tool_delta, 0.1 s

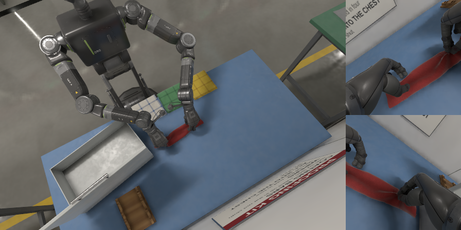R -118 1117 294, 11 99 7, 55 0 -83, 0, tips 16 40 125, 23 50 126, 6 49 127, -10 41 57, -21 41 51. L 23 1120 388, -12 99 -6, -48 0 88, 22, tips 15 -28 124, 24 -66 126, 7 -66 125, -10 -40 65, -22 -40 59. Base. Camera 2019, -6 92 38, 100 6 0

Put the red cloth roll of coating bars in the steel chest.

R502500496500500500500t503537481i496484492m498482489r499501499l500500500 L503501500500500500531t500517500i500483500m500483500r500500500l501501501 B500500500
